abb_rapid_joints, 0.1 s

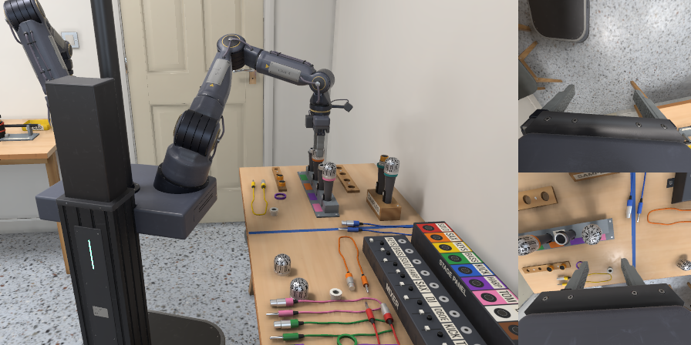R joints -9 57 -105 100 57 77 156, 300 -523 231, 0 0 -100, -96 -28 0, 60. L joints 24 3 -5 105 -19 63 -22, 338 428 287, 0 0 -100, 0 100 0, 110. Torso joints 536. Base. Camera -1109 -692 734, 89 23 -38, 25 -97 0
T_ROB_R: MoveAbsJ [-9.2,56.6,-104.9,100.1,56.9,76.7,156.3], vmax, fine, tool0;
T_ROB_R: g_MoveTo 60.4;
T_ROB_L: MoveAbsJ [24.2,3.1,-5.0,104.9,-19.2,63.3,-21.8], vmax, fine, tool0;
T_ROB_L: g_MoveTo 110.0;
Set_torso [536.0];
Set_base [0.0,0.0,0.0];

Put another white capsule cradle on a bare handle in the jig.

T_ROB_R: MoveAbsJ [-6.5,51.7,-102.0,103.8,54.2,70.9,136.5], vmax, fine, tool0;
Set_base [0.2,0.1,0.0];
